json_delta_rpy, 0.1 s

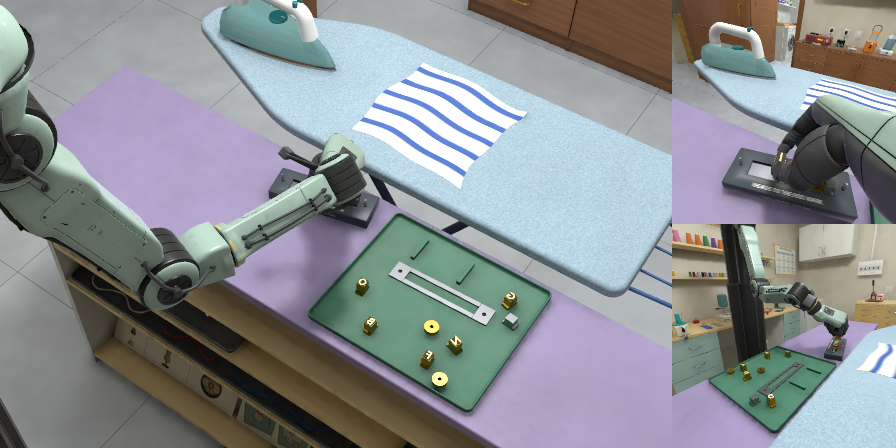R 615 241 75, -21 45 -87, 84 53 7, 3, tips 20 42 148, 22 73 149, 8 54 75, -13 51 67. Camera 43 -875 1408, 31 57 -76, 87 -49 -1

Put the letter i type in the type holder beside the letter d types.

{"arm": {"position": {"x": 0.1, "y": 0.0, "z": -2.1}, "rotation": {"roll": -0.1, "pitch": -0.2, "yaw": 0.0}, "grip": 0.00}}
